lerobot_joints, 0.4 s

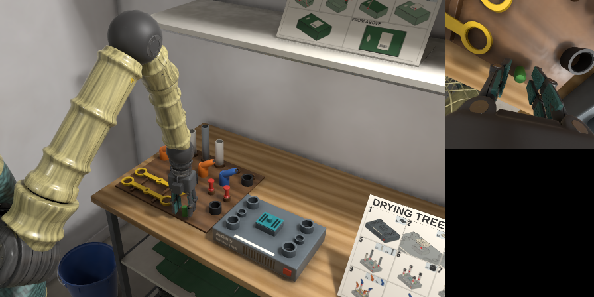R joints 142 7 7 121 -25 -24 9, 628 -204 47, 0 0 -100, 26 -97 0, 42. Torso joints 595. Camera -209 -933 988, 70 47 -54, 56 -83 0
{"j1.pos": 141.7, "j2.pos": 6.8, "j3.pos": 6.7, "j4.pos": 120.6, "j5.pos": -24.8, "j6.pos": -23.5, "j7.pos": 9.0, "grip.pos": 38, "t1.pos": 594.8}

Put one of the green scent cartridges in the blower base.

{"j1.pos": 141.6, "j2.pos": 6.9, "j3.pos": 6.7, "j4.pos": 120.6, "j5.pos": -24.8, "j6.pos": -23.5, "j7.pos": 8.9, "grip.pos": 11, "t1.pos": 594.9}
